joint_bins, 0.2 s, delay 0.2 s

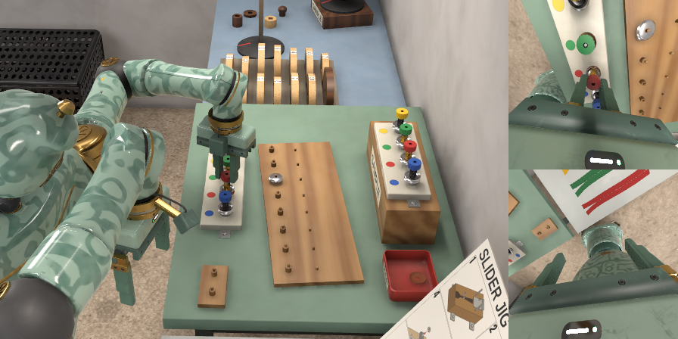R joints 148 8 -86 107 164 -106 133, 348 32 231, 0 0 -100, 0 -100 0, 110. L joints -58 67 91 132 144 -131 152, 309 474 74, -1 0 -100, 99 -10 -1, 23. Torso joints 157. Base. Camera 746 -656 1014, -25 75 -61, 95 32 1

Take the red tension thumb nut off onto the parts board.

128 128 128 128 128 128 128 255 128 129 128 128 128 128 128 23 128 128 128 128
